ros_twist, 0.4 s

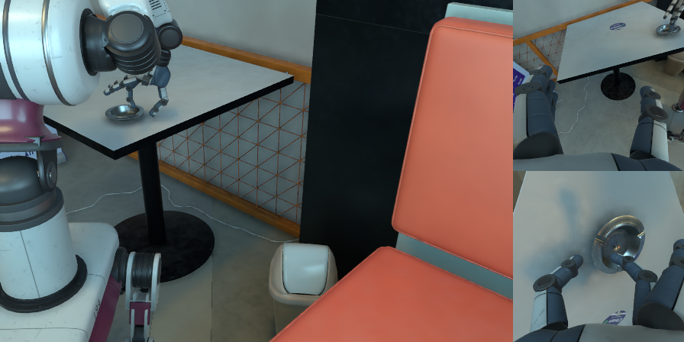R 508 -174 786, 2 39 -92, 6 92 39, 41, tips 0 -33 146, 23 102 129, 0 26 147, -23 102 129. L 496 454 942, 64 -66 -38, -76 -58 -28, 126, tips 0 76 145, 23 -74 147, 0 -74 147, -23 -74 147. Camera -817 -440 1334, 86 -5 -50, -5 -100 1

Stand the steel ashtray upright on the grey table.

right_twist: {linear: {x: -0.003, y: -0.064, z: 0.152}, angular: {x: 0.43, y: -0.02, z: 0.00}}
right_gripper: {position: 0.037}
right_thumb: {thumb_x: 0.000, thumb_y: 0.020, thumb_z: -0.003}
right_index: {index_x: 0.000, index_y: 0.000, index_z: 0.000}
right_middle: {middle_x: 0.000, middle_y: 0.000, middle_z: 0.000}
right_ring: {ring_x: 0.000, ring_y: 0.000, ring_z: 0.000}
left_twist: {linear: {x: 0.000, y: 0.000, z: 0.000}, angular: {x: 0.00, y: 0.00, z: 0.00}}
left_gripper: {position: 0.126}
left_thumb: {thumb_x: 0.000, thumb_y: 0.000, thumb_z: 0.000}
left_index: {index_x: 0.000, index_y: 0.000, index_z: 0.000}
left_middle: {middle_x: 0.000, middle_y: 0.000, middle_z: 0.000}
left_ring: {ring_x: 0.000, ring_y: 0.000, ring_z: 0.000}
